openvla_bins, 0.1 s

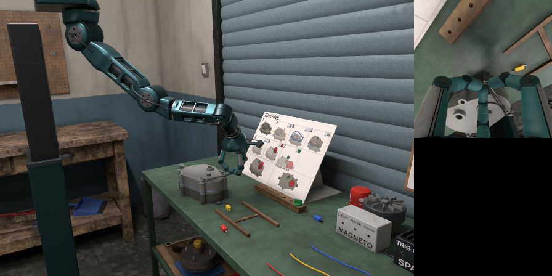R 104 132 1236, 1 96 26, -70 20 -69, 9, tips 0 -11 136, 17 10 136, -7 4 137. Base. Camera 520, -5 -97 -24

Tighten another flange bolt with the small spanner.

127 128 127 128 128 128 0 128 128 128 128 128 128 128 128 128 128 128 128
